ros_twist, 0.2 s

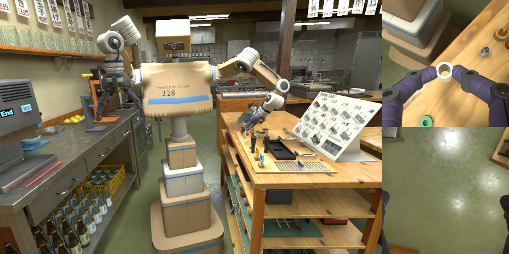R 489 -283 1140, 0 0 -100, 0 100 0, 126, tips 0 -74 146, 0 74 147. L 261 335 940, -56 -30 -77, -47 88 0, 14, tips 0 15 146, 0 -16 146. Base. Camera 1200 -194 1296, -93 21 -30, 23 97 -4

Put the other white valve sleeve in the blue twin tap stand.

right_twist: {linear: {x: -0.001, y: -0.002, z: 0.000}, angular: {x: 0.00, y: 0.00, z: 0.00}}
right_gripper: {position: 0.126}
right_thumb: {thumb_x: 0.000, thumb_y: 0.000, thumb_z: 0.000}
right_index: {index_x: 0.000, index_y: 0.000, index_z: 0.000}
left_twist: {linear: {x: -0.089, y: 0.068, z: 0.182}, angular: {x: 0.02, y: 0.02, z: -0.08}}
left_gripper: {position: 0.000}
left_thumb: {thumb_x: 0.000, thumb_y: 0.000, thumb_z: 0.000}
left_index: {index_x: 0.000, index_y: 0.000, index_z: 0.000}
cmd_vel: {linear: {x: 0.000, y: 0.000}, angular: {z: 0.00}}
